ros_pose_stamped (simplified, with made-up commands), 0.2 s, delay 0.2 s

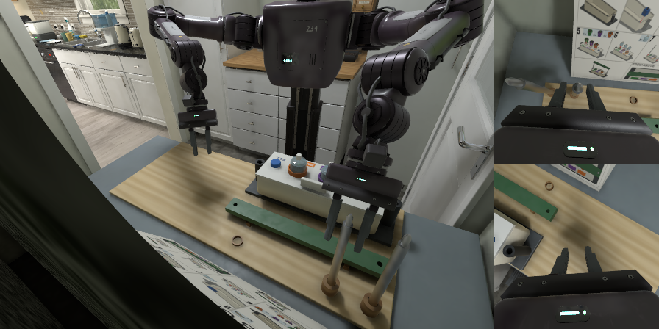R 521 -218 147, 41 19 -89, 42 -91 0, 31. L 760 195 190, 57 -11 -81, -19 -98 0, 38. Base. Camera 1050 148 549, -74 -31 -60, -34 94 -6
right_pose: {position: {x: 0.5211, y: -0.2183, z: 0.1468}, orientation: {x: -0.950, y: -0.209, z: -0.226, w: 0.051}}
right_gripper: {position: 0.0312}
left_pose: {position: {x: 0.7597, y: 0.1953, z: 0.1897}, orientation: {x: 0.947, y: -0.092, z: 0.306, w: 0.030}}
left_gripper: {position: 0.0384}
base: {forward: 0.0000, left: 0.0000, turn_left: 0.000}

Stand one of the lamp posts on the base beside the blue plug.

right_pose: {position: {x: 0.5205, y: -0.2184, z: 0.1471}, orientation: {x: -0.950, y: -0.209, z: -0.227, w: 0.051}}
left_pose: {position: {x: 0.7601, y: 0.1955, z: 0.1861}, orientation: {x: 0.947, y: -0.092, z: 0.306, w: 0.030}}
